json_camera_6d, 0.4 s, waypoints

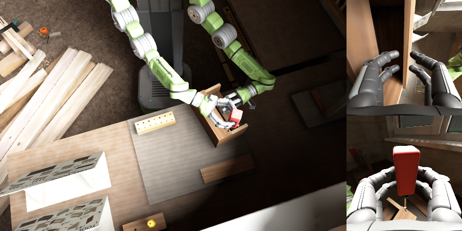R 247 11 1120, 88 47 -4, -45 83 -33, 35, tips 19 -23 145, 18 28 147, -18 28 146, -18 -23 145. L 247 -38 1359, -85 52 6, -23 -26 -94, 23, tips 18 19 147, 18 -19 146, -18 -19 147, -18 19 146. Base. Camera 2208, -2 -38 -92
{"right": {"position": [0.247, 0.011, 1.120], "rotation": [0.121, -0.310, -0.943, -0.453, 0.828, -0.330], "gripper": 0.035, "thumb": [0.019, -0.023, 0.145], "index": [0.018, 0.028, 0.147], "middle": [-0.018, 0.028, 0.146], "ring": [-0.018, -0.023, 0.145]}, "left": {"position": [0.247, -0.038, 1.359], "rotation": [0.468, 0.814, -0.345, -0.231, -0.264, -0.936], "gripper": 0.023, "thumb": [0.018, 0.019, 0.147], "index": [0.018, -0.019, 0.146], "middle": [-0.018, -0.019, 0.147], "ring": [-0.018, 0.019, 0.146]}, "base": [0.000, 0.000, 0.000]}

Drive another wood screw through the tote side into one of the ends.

{"right": {"position": [0.248, 0.015, 1.124], "rotation": [0.120, -0.310, -0.943, -0.453, 0.828, -0.330], "gripper": 0.020, "thumb": [0.019, 0.014, 0.124], "index": [0.016, -0.026, 0.114], "middle": [-0.020, -0.026, 0.113], "ring": [-0.019, 0.026, 0.111]}, "left": {"position": [0.247, -0.039, 1.359], "rotation": [0.468, 0.814, -0.345, -0.231, -0.264, -0.936], "gripper": 0.023, "thumb": [0.018, 0.019, 0.146], "index": [0.018, -0.020, 0.146], "middle": [-0.018, -0.019, 0.147], "ring": [-0.018, 0.020, 0.146]}, "base": [0.000, 0.000, 0.000]}
